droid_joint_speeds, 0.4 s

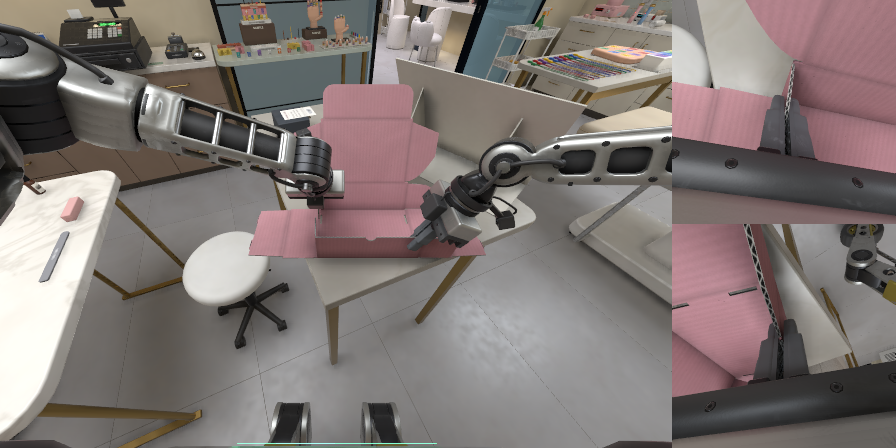R joints 107 53 -125 113 -71 48 -44, 400 -158 56, 0 40 -92, -100 -1 0, 3. L joints 100 16 -118 97 -121 62 -84, 531 41 63, 56 1 -83, 1 -100 0, 2. Torso joints 414. Base. Head 0 49. Camera 118 0 435, 66 0 -75, 0 -100 0

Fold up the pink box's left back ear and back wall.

[0.00, 0.00, 0.00, 0.00, 0.00, 0.00, 0.00, 1.00, -0.22, -0.12, -0.33, 0.47, -1.41, 0.61, 1.12, 1.00, 0.000, 0.000, 0.000, 0.000, 0.00, 0.00]
